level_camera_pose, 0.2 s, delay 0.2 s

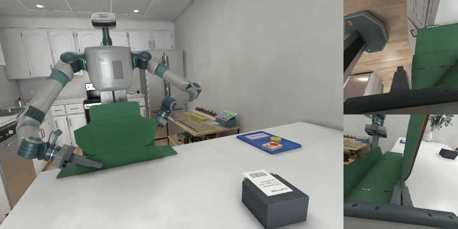R -340 363 706, 84 47 28, 32 0 -95, 2. L -166 373 975, -55 82 -17, 31 1 -95, 0. Base. Camera 1325, -1 22 98, 100 6 0
R415591427584547528532500405002 L459593494445582483531501405000 B500500500

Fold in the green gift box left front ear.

R415591427584547528532499405000 L462587478446582482531500405000
